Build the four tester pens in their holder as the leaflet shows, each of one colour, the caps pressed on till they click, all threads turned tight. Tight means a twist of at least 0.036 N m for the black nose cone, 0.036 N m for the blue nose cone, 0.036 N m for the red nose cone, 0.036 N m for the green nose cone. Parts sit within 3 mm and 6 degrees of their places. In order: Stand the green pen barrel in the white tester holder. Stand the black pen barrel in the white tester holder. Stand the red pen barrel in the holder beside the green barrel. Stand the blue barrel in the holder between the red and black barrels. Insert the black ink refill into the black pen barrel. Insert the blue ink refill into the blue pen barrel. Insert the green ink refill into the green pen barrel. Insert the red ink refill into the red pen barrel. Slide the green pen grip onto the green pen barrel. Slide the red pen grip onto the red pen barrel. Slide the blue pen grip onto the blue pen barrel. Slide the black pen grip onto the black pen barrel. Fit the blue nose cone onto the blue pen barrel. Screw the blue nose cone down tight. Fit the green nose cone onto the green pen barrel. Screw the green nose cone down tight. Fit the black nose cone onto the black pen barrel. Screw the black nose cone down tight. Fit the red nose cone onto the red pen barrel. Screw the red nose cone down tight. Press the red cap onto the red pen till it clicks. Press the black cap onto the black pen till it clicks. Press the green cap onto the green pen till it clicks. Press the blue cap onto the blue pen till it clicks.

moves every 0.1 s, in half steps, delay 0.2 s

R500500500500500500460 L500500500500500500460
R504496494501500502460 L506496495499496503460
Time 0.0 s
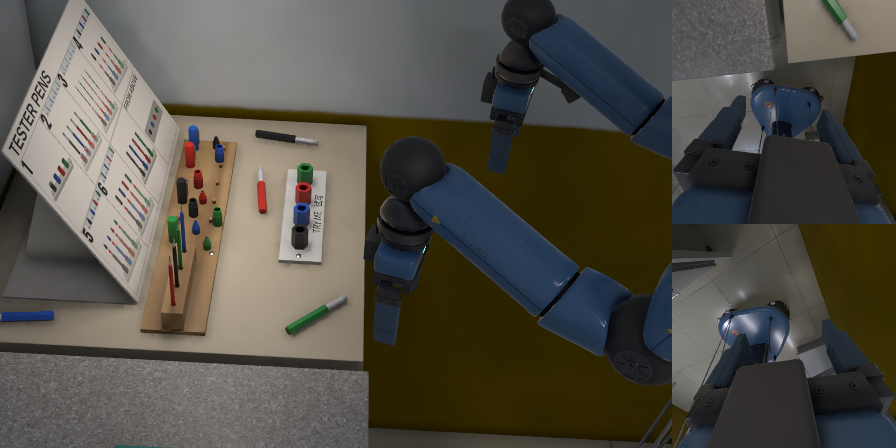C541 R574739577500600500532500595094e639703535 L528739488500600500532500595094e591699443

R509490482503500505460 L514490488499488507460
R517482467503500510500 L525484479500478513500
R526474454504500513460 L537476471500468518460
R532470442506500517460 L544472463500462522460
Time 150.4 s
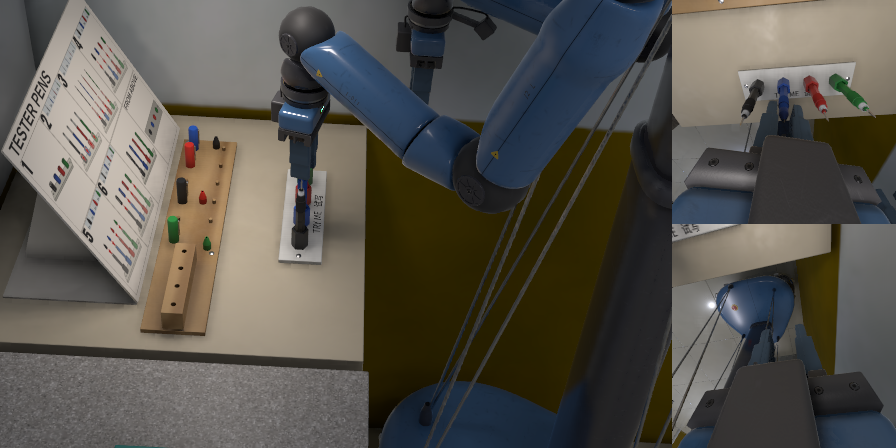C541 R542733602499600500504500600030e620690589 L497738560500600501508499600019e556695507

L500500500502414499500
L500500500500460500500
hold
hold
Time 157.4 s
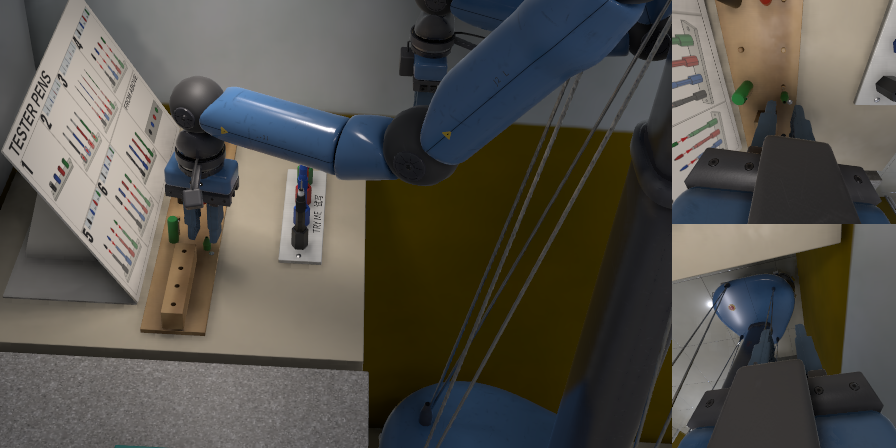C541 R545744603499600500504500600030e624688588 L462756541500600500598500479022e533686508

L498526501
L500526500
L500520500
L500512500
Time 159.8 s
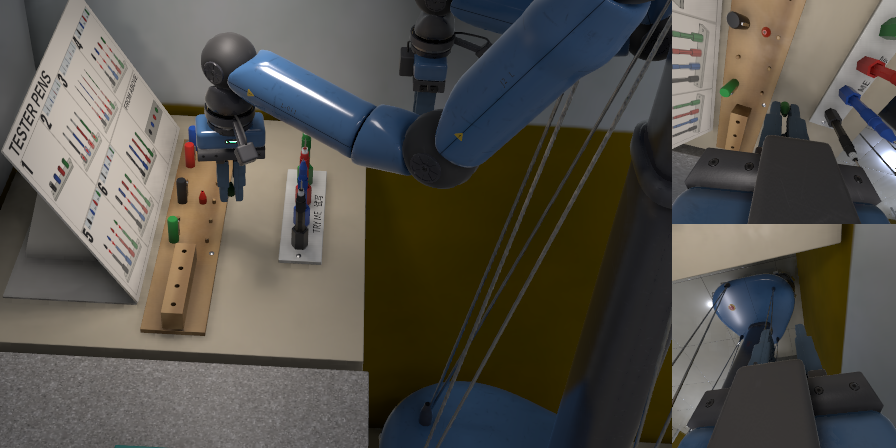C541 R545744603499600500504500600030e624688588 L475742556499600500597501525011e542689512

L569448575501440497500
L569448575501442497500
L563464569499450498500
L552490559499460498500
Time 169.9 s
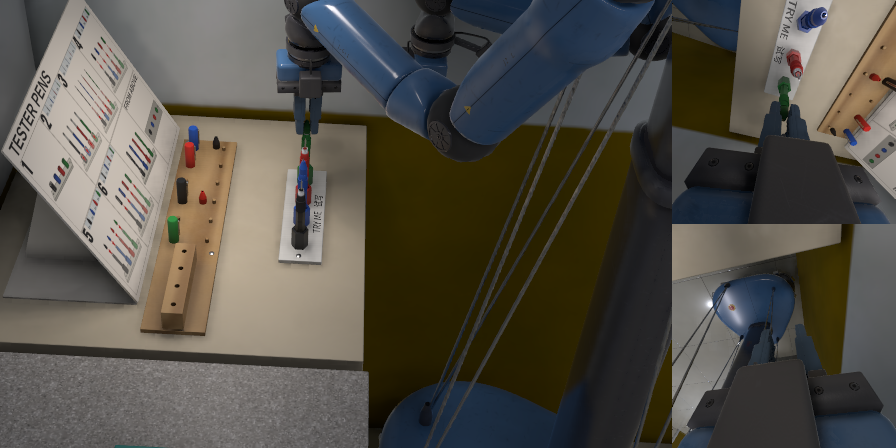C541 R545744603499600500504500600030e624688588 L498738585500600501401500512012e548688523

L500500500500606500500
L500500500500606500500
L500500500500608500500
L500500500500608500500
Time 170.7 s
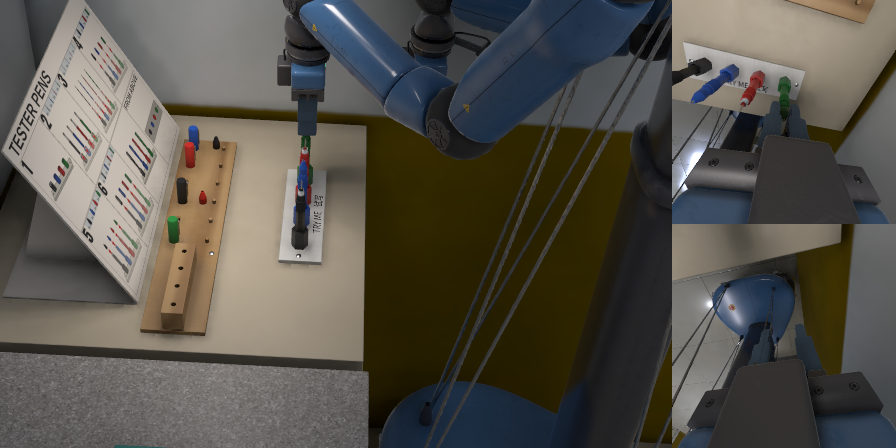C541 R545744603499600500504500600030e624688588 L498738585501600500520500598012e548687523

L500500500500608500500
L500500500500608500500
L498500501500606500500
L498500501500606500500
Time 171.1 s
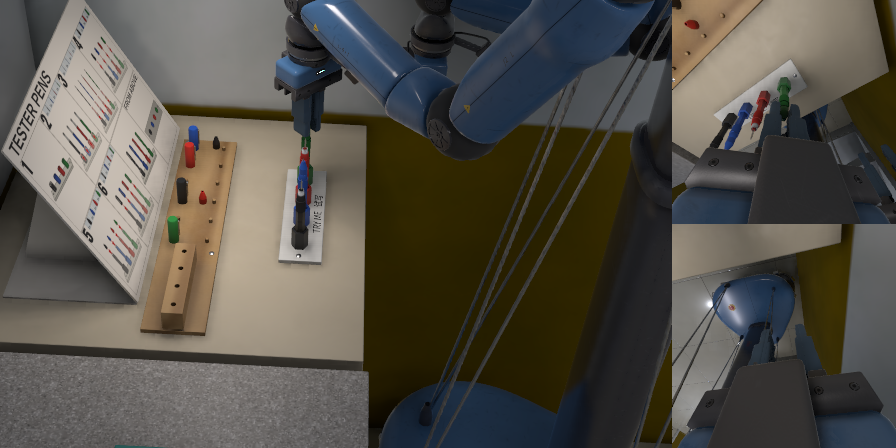C541 R545744603499600500504500600030e624688588 L498738584500600499586500551012e548687523

L500500500500608500500
L500500500500608500500
L500500500500606500500
L500500500500606500500
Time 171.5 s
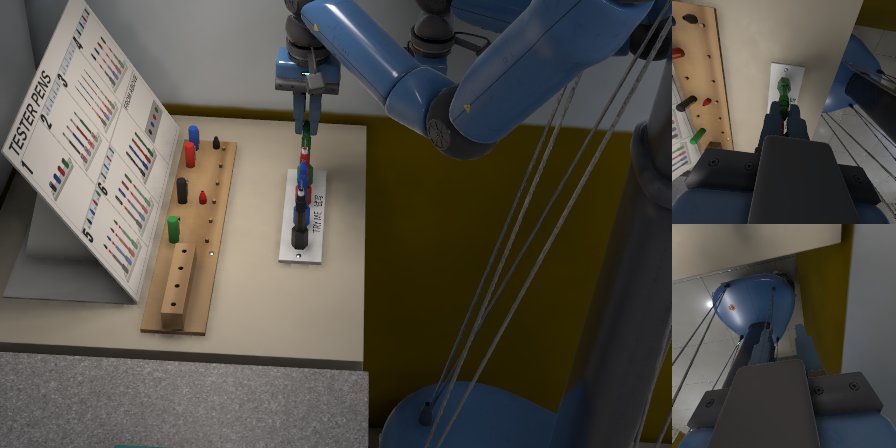C541 R545744603499600500504500600030e624688588 L498738585500600499596500472012e548687523

L500500500500608500500
L500500500501608502500
L500500500501606502500
L500500500500606500500
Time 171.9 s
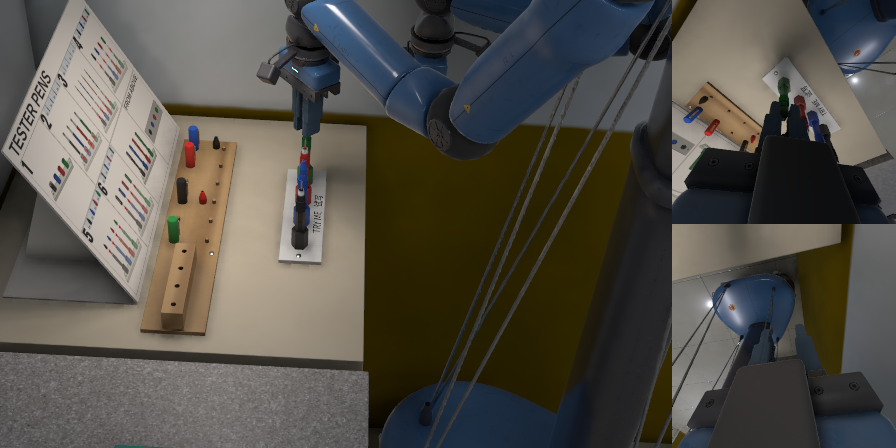C541 R545744603499600500504500600030e624688588 L498738585499600500544500410012e548688523

L500500500500608500500
L501500502500608500500
L501500502500598500500
L500500500500560500500
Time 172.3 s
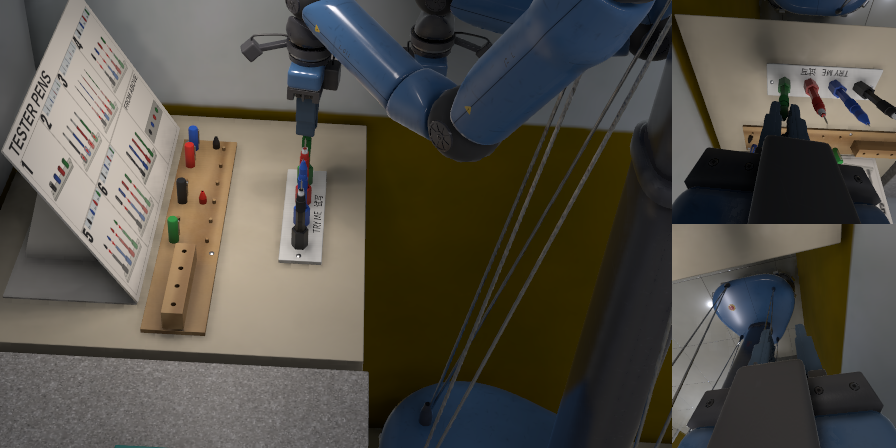C541 R545744603499600500504500600030e624688588 L498738585499600500463500407012e548688523

L500500500502520499500
hold
L500500500500500500500
hold
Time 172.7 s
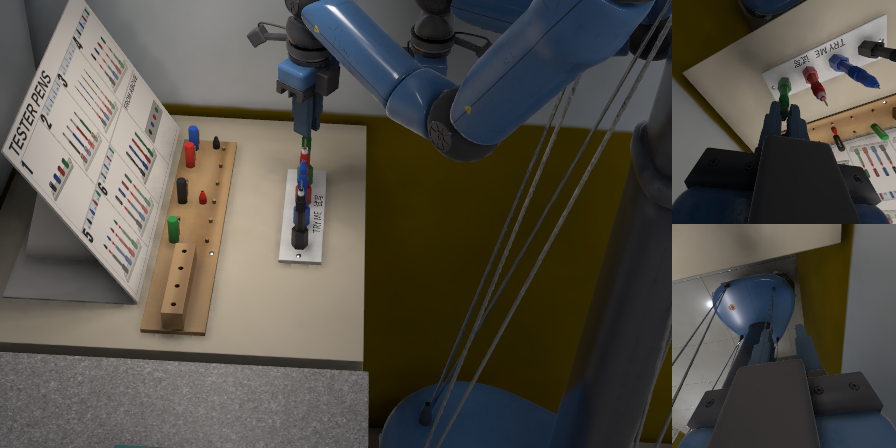C541 R545744603499600500504500600030e624688588 L498738585500600501440500420012e548688523

L500500500500500500507
hold
hold
hold
L500500500500492500500
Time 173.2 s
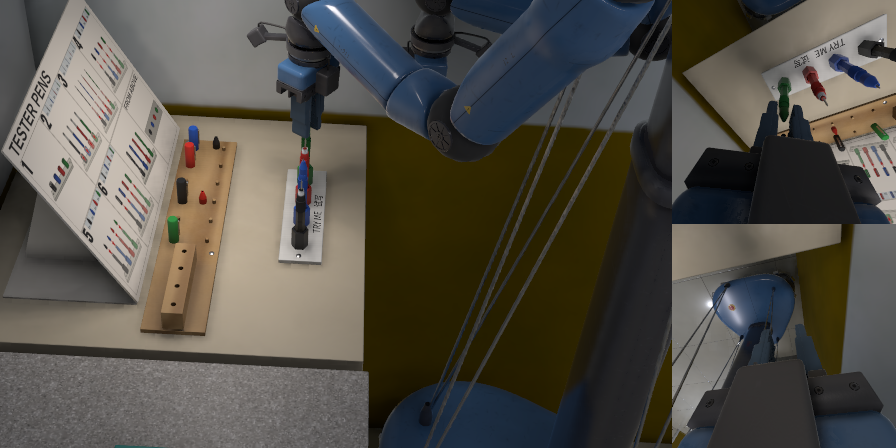C541 R545744603499600500504500600030e624688588 L498738585500600500440500420019e548688523

L500500500500454500500
L500498500500414500500
L500498500500396500500
L500500500500394500500
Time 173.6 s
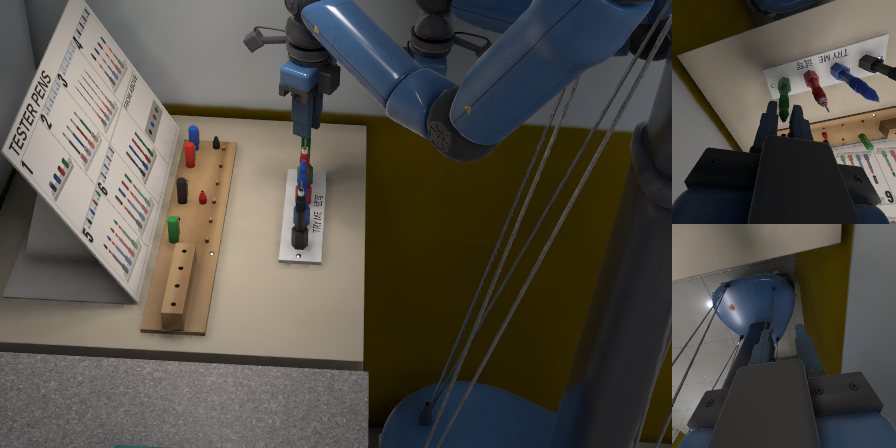C541 R545744603499600500504500600030e624688588 L498738585500600500471500404019e548688523

L500500500500394500500
L500498500500392500500
L500498500500392500500
L500500500500394500500
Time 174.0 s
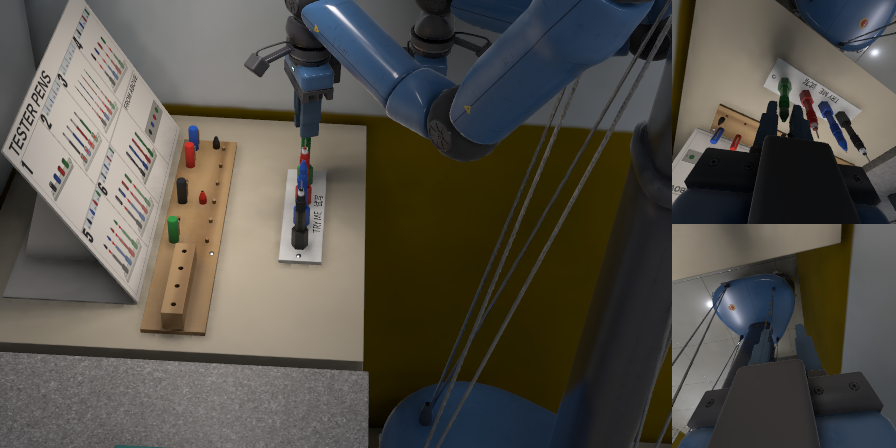C541 R545744603499600500504500600030e624688588 L498738585499600500541500409019e548688523

L502500499500394500500
L502500499500394500500
L500500500500394500500
L500500500499392498500
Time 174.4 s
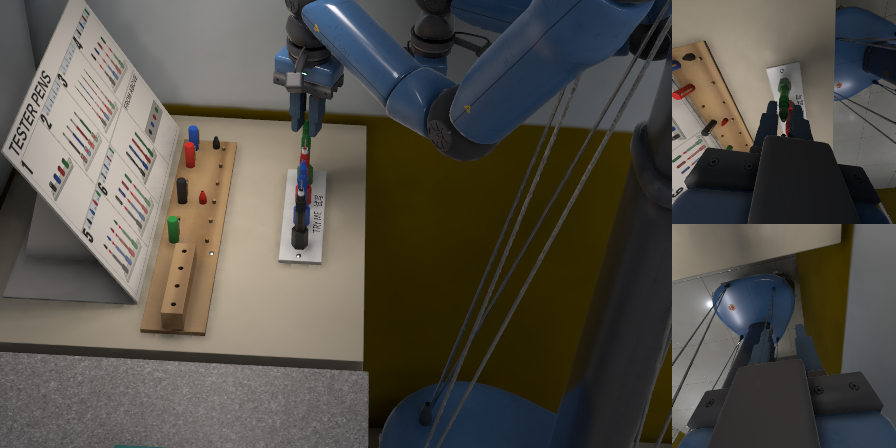C541 R545744603499600500504500600030e624688588 L498738585499600500598500479019e548688523

L500500500499392498500
L500500500500394500500
L500498500500394500500
L502498499500392500500
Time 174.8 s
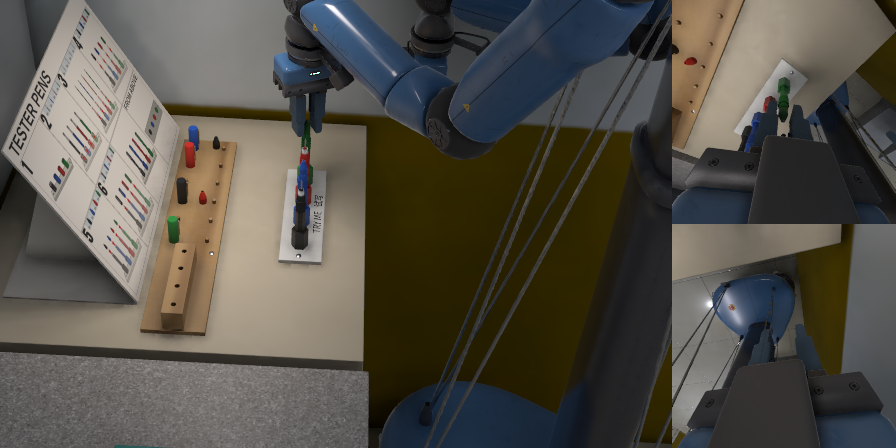C541 R545744603499600500504500600030e624688588 L498738585500600499587500549019e548687523

L500500500500392500500
L500500500500394500500
L500500500500394500500
L500500500500394500500
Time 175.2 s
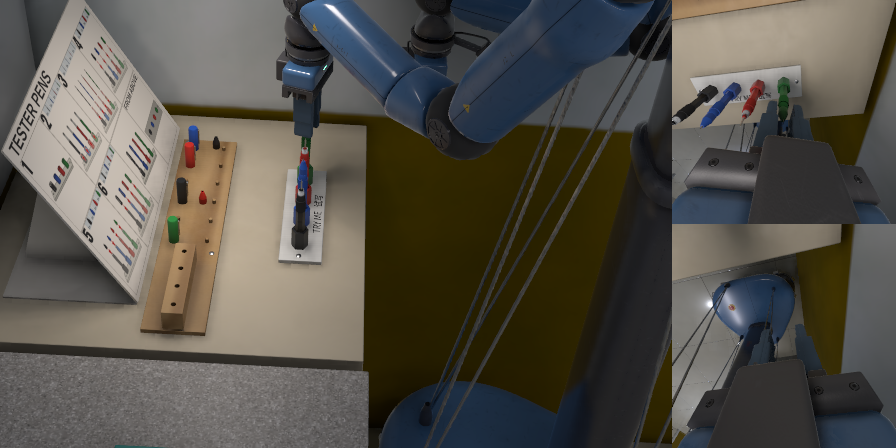C541 R545744603499600500504500600030e624688588 L498738585501600500523500597019e548687523

L500500500500392500500
L500500500500392500500
L500500500500394500500
L500500500500394500500
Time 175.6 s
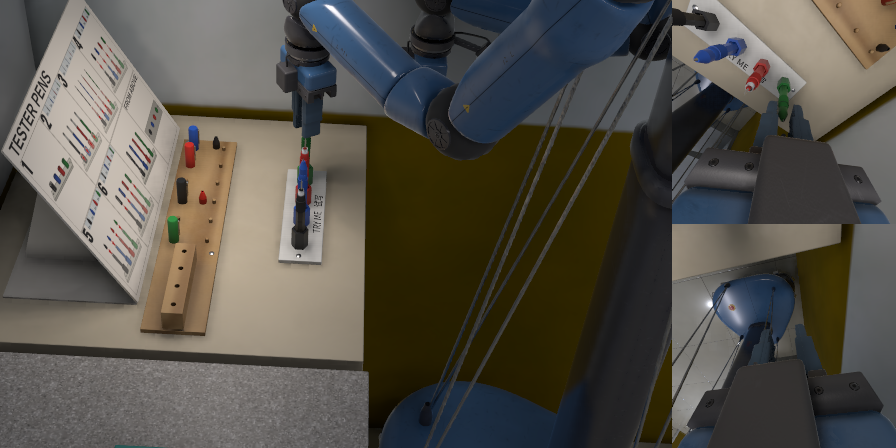C541 R545744603499600500504500600030e624688588 L498738585501600500435500576019e548687523

L500498500500394500500
L500498500501394502500
L500500500501392502500
L502500499500400500500
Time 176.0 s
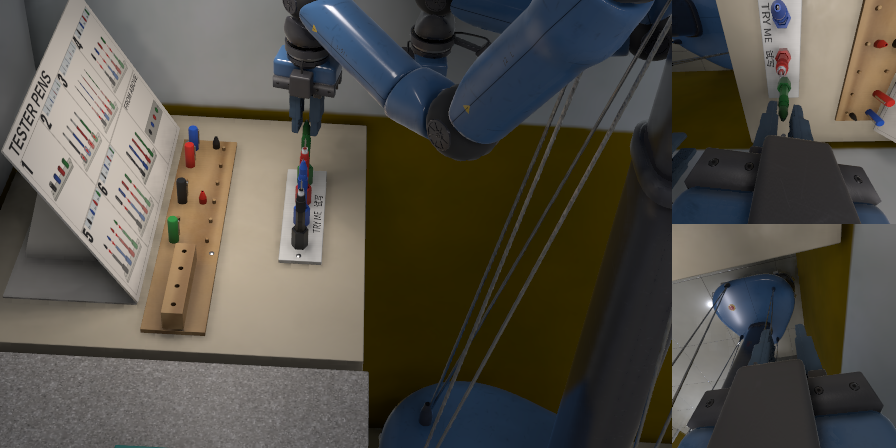C541 R545744603499600500504500600030e624688588 L498738585500600501400500504019e548688523

L500500500500440500500
L500500500500480500500
hold
hold
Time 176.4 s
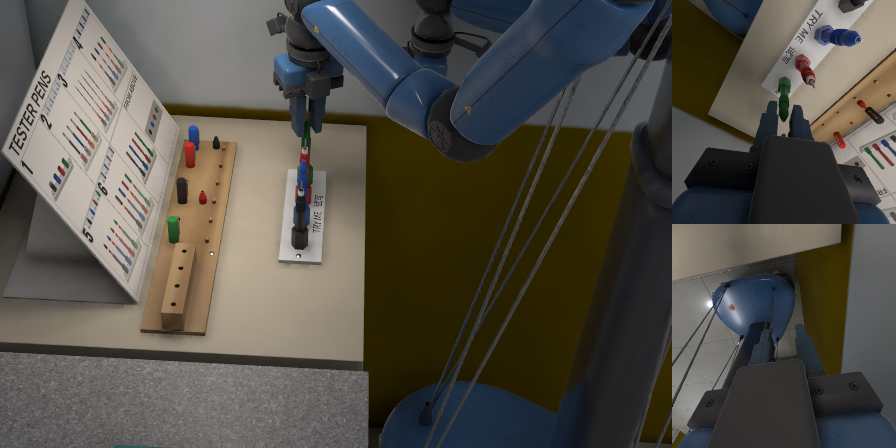C541 R545744603499600500504500600030e624688588 L498738585500600501409500457019e548688523

L500498500500502500496
hold
hold
hold
L500500500500500500496
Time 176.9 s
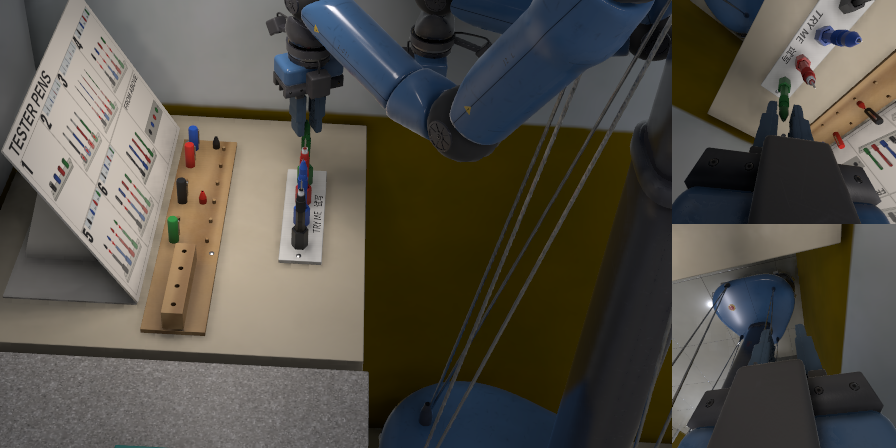C541 R545744603499600500504500600030e624688588 L498738585500600501409500458017e548688523

hold
L500500500500500500497
hold
L500500500500506500500
L500500500500544500500
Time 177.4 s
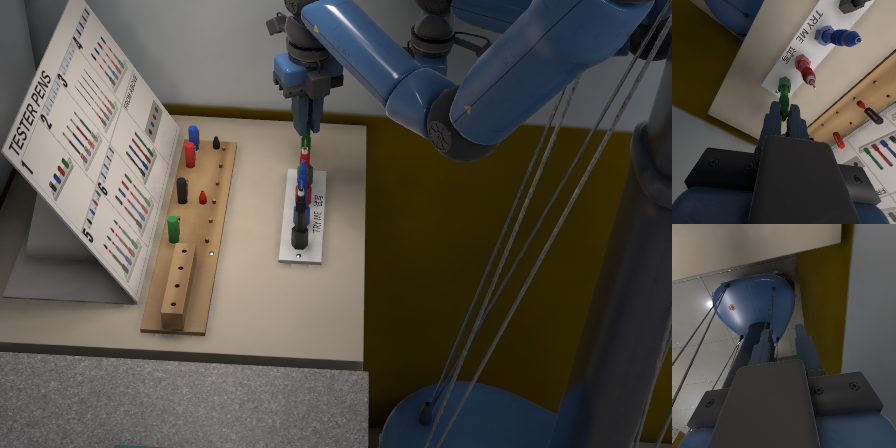C541 R545744603499600500504500600030e624688588 L498738585500600501409500458012e548688523

L500500500500586500500
L500500500500604500500
L500500500500608500500
L500500500500608500500
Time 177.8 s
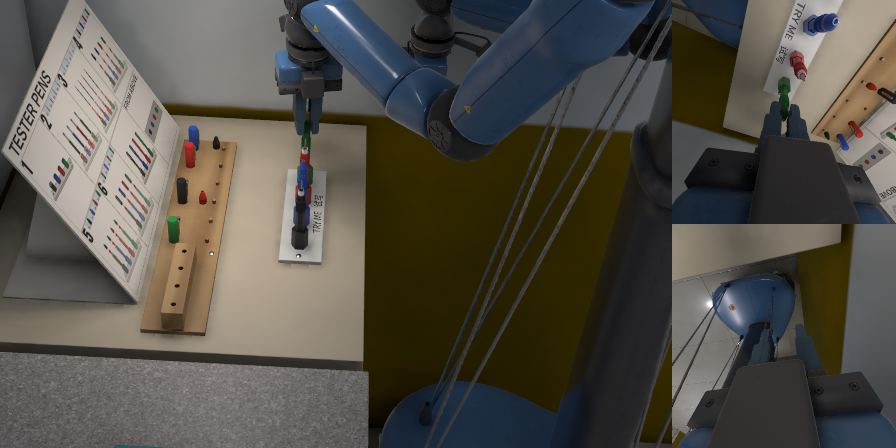C541 R545744603499600500504500600030e624688588 L498738585500600501400500501012e548688523

L500500500500606500500
L500500500500606500500
L500500500502608499500
L500500500502608499500
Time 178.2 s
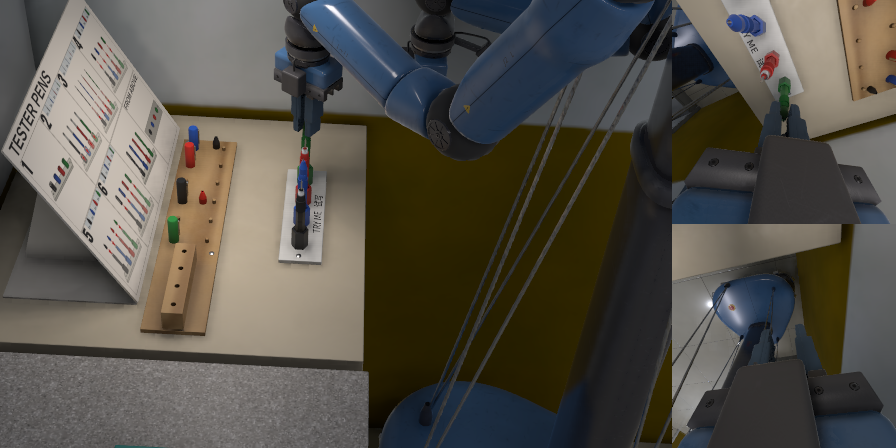C541 R545744603499600500504500600030e624688588 L498738585501600500433500574012e548687523

L500500500501606502500
L500500500501606502500
L500500500500608500500
L500500500500608500500
